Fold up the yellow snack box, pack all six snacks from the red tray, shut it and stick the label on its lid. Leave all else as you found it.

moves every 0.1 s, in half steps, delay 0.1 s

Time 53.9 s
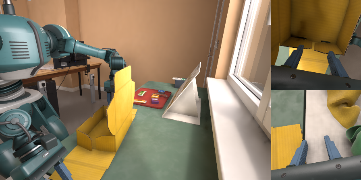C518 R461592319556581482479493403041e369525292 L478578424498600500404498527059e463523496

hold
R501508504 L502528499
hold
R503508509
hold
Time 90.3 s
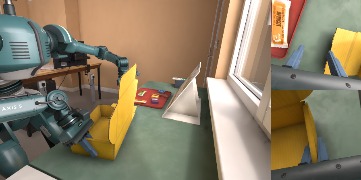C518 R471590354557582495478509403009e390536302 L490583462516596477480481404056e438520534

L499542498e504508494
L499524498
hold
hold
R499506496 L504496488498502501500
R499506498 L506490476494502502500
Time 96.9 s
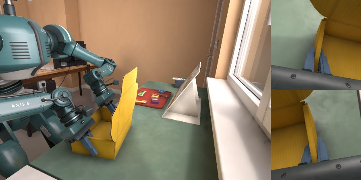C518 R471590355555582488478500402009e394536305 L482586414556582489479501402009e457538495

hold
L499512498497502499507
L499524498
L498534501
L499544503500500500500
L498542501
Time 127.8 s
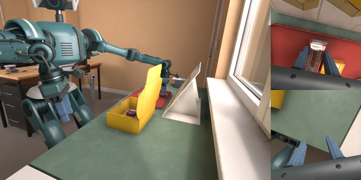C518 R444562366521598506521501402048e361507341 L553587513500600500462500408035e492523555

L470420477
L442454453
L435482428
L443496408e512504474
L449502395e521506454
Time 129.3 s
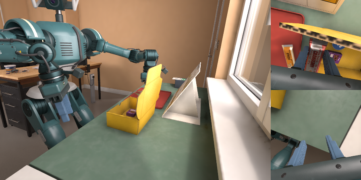C518 R445562366521598505521501402048e361507341 L519571450500600500460500408035e500523522

L451500397
L450498395
L453500400e477488404
L458500409
L467498427
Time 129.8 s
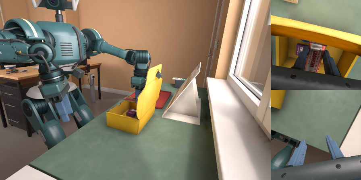C518 R444562366521598505521501402048e361507341 L506571423500600500459500409035e496523496

L480500456
L492500484
hold
hold
L500534500
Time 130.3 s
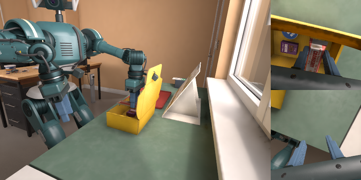C518 R445562366522598505521501402048e361507341 L502571413500600500459500409035e492521487

L500568500
L500592500
L501590497
L500576500
L500548500
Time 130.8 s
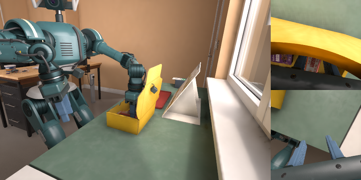C518 R444562366522598505521501402048e361507341 L502587412500600500459500409035e489529486

L500522500
hold
L500500500
hold
L500500500500500500540
hold
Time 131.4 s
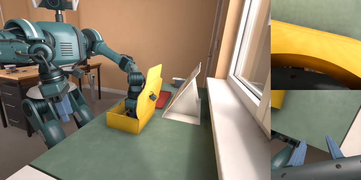C518 R444562366522598506521501402048e361507341 L502594413500600500459500409035e487532486

hold
hold
hold
hold
hold
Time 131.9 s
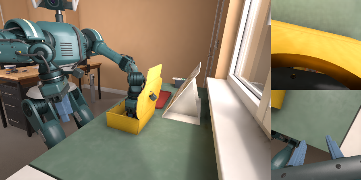C518 R444562366522598506521501402048e361507341 L502594413500600500459500409074e487532486

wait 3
L500498500
L500488500
L500470500
L500438500e516466503
L501410504
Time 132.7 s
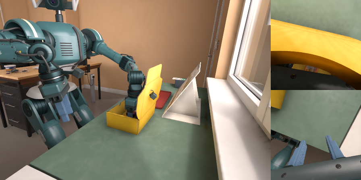C518 R444562366522598506521501402048e361507341 L502591412500600500459500409075e488531486

L509400518
L516412537
L529446566
L540480592500498500500
L545502605501496502500
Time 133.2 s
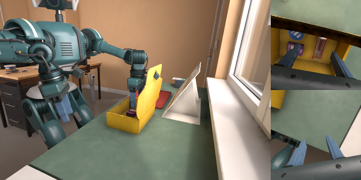C518 R444562366522597506521501402048e361507341 L505570420500600499459500409075e495522494

L546504607501496502500e522500601
L544502607
L546502609502496499500
L546502607
L546502607502496499500
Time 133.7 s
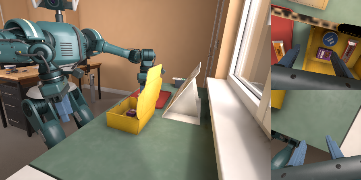C518 R444562366522597506521501402048e361507341 L516570447500600500462500407075e500523520

L545502605
L546502607500496500500
L545502605
L546502607501498502500e481484575
L546502607501496502500e479480570
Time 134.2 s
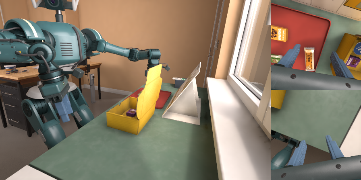C518 R444562366522597506521501402048e361507341 L528570475500600500465500406075e497522543

L545500605
L541500594502498499500
L533502577502498499500
L518502544
L506500517
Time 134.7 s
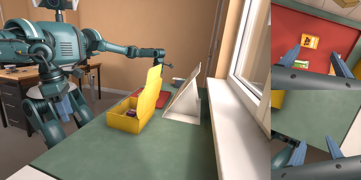C518 R444562366522597506521501402048e361507341 L539571500500600500467500406075e491519558

hold
hold
L497530503
L491564505500502500500
L490586508
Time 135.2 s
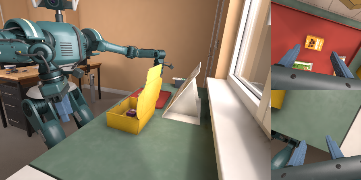C518 R444562366522597506521501402048e361507341 L539575503500600500467500406075e491519559

L492584507500502500500
L495572504
L499554503499502498500
L500530500
hold
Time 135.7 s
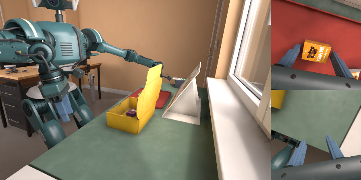C518 R445562366522598506521501402048e361507341 L538593504500600500465500406075e488526559

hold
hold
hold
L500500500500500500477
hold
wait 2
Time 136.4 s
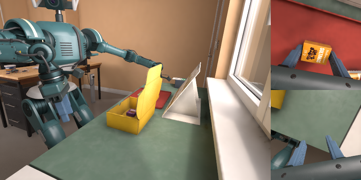C518 R444562366522598506521501402048e361507341 L538593504500600500465500406061e488526559

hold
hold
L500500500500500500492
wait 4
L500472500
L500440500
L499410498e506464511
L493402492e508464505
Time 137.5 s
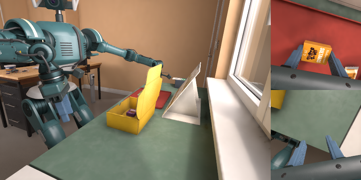C518 R445562366521598506521501402048e361507341 L538587504500600500465500406059e488524560

L479418465e514472491
L461444435501502502500
L449474414
L445492407500502500500
L443500404498504501500
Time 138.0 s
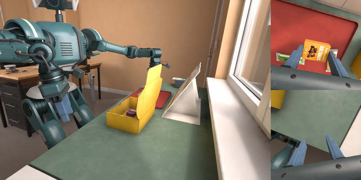C518 R444562366522598505521501402048e361507341 L531570492500600501464500407059e492519556

L444502406
L443502404500504500500
L441502404
L441502404498502501500e517508424
L444502406498504501500
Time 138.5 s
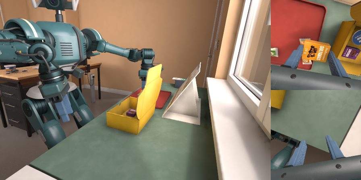C518 R444562366521598505521501402048e361507341 L516570467500600501462501408059e497524539

L443500404
L444500406500504500500
L451500418
L458502432
L475500460
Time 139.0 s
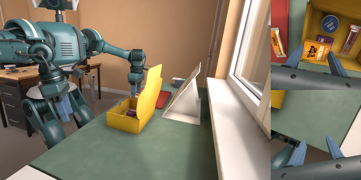C518 R444562366521598505521501402048e361507341 L502570444500600500459500409059e499526517

hold
hold
hold
hold
hold
L500530500
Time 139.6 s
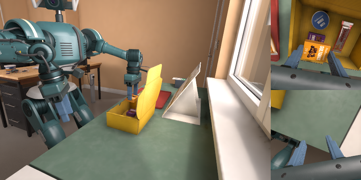C518 R444562366522597506521501402048e361507341 L498570439500600500459500409059e498526513

L500558500
L500576500
L502572499
L500556500
L500538500
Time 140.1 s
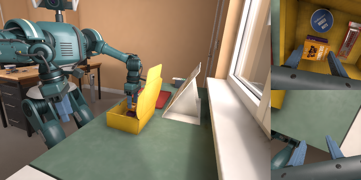C518 R444562366522598506521501402048e361507341 L498584439500600500459500409059e496532513

L500520500e500500500
hold
hold
hold
L498516501503500501514
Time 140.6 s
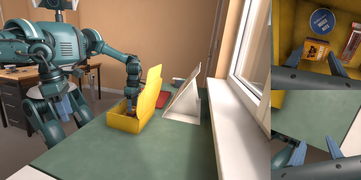C518 R444562366522597505521501402048e361507341 L499587439500600499459500409059e496533514

L498516501503500501510
hold
hold
hold
hold
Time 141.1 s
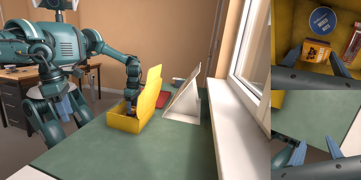C518 R444562366522597506521501402048e361507341 L498589439500600500459500409069e496534513

L502498499
L500490500
L500476500
L500448500
L501424504
L507418519500498500500
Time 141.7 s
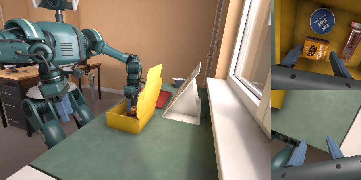C518 R445562366522598506521501402048e361507341 L498584439500600500459500409069e497531513

L511432541500494500500
L521460569500488500500
L529486590500482500500
L532502597501480502500
L530504600501482502500e488492596
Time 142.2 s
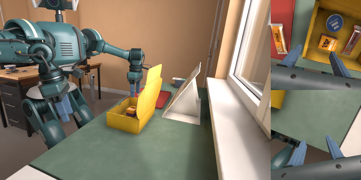C518 R444562366522597506521501402048e361507341 L502570449500600500465500406069e499526525

L530504600500482500500e484486595
L529504596500482500500
L527504586500484500500
L523502568502488499500
L513500540
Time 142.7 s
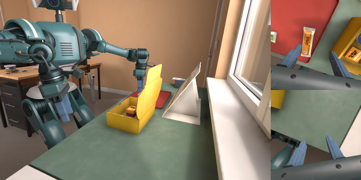C518 R444562366522597506521501402048e361507341 L510571476500600499482499402069e494524549

L503500514501498502500
hold
hold
L500500500502500499479
hold
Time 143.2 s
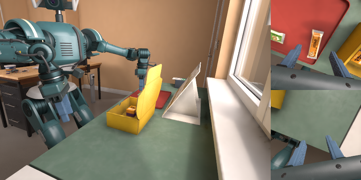C518 R444562366522598506521501402048e361507341 L512571481500600500485500401069e493523553

hold
hold
hold
hold
L502506499
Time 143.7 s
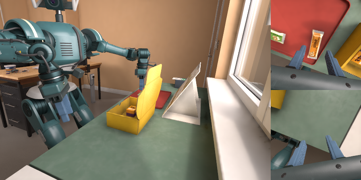C518 R444562366522598506521501402048e361507341 L512570481500600500485500401048e493523553

L504532499498498501500
L504562499
L506580498500498500500
L506582498
L504574499
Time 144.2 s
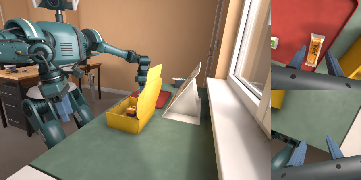C518 R444562366522598506521501402048e361507341 L513583481499600500486500401048e492527553

L502556499
L500530500
hold
hold
L500500500
L500500500500500500480
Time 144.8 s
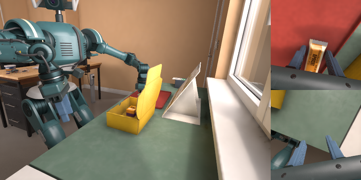C518 R444562366522597506521501402048e361507341 L513593481500600500486500401048e490532552

hold
hold
hold
hold
hold
L500468500500500500492
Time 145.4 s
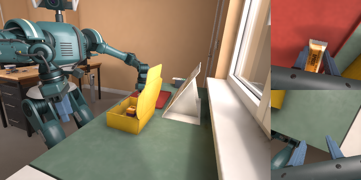C518 R444562366522598506521501402048e361507341 L513593481500600500486500401035e490532552

L500434500e510470505
L501404497
L498398488
L493418453500506500500
L488452415500510500500
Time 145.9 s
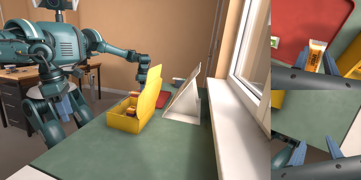C518 R444562366522598506521501402048e361507341 L513579481500600500486500401035e493525552

L485482390501514502500
L484494382500514500500
L484500380500514500500e516500387
L484502380499514498500e509494386
L484502382499514498500
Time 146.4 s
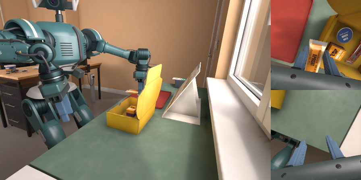C518 R444562366521598505521501402048e361507341 L509570454499600500475500403035e499525527

L484502382497514499500
L484500382498514501500
L486502386500514500500
L485502395499512498500
L488502415497510499500
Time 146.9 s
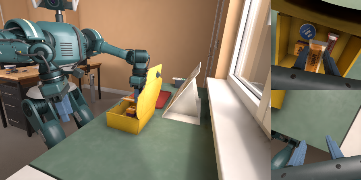C518 R444562366521598505521501402048e361507341 L505570423499600501463500407035e496523496

L494500449497506499500
hold
L502500499
hold
hold
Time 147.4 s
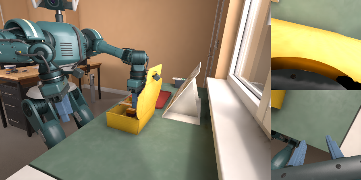C518 R445562366522598505521501402048e361507341 L504571411500600500459500409035e491521485

hold
L500528500
L502558499
L500580500e490530495
L500576500
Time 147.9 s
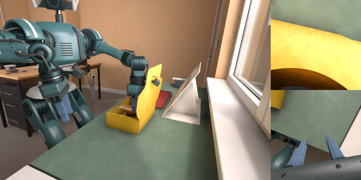C518 R444562366522598506521501402048e361507341 L504578411500600500459500409035e490524485

L500562500
L500540500
L499520498
L500506500
hold
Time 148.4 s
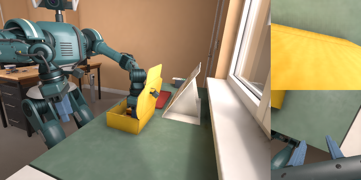C518 R444562366522598505521501402048e361507341 L504590411500600500459500409035e488529484

hold
L500502500500500500516
hold
L500500500
hold
hold
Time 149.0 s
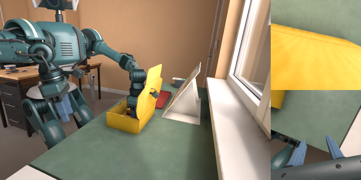C518 R444562366521598506521501402048e361507341 L504590411500600500459500409051e488529484

hold
L500492500
L500480500
L500454500
L500424500
L501412515500506500500
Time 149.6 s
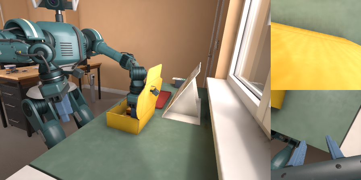C518 R444562366522598506521501402048e361507341 L504587412500600500459500409051e489528485

L503424544500516500500e533468543
L510452573500526500500
L511478592503534501500
L510498603503540501500
L511504605501540502500
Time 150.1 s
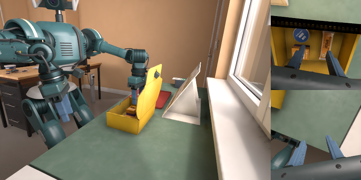C518 R445562366522597506521501402048e361507341 L505569424500600500445500417051e497522498

L511504605500540500500
L511502605500540500500
L512504607503540501500e502492604
L511504605503540501500e495490602
L510502603502540499500e488490600
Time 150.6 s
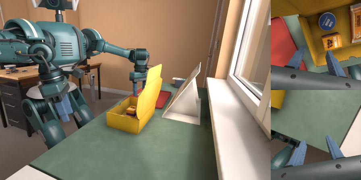C518 R444562366522597506521501402048e361507341 L508570449500600499421500439051e500523526

L510502603500540500500e481488599
L513502604501538502500
L511502605503538501500
L511502605502540499500
L510502603500540500500
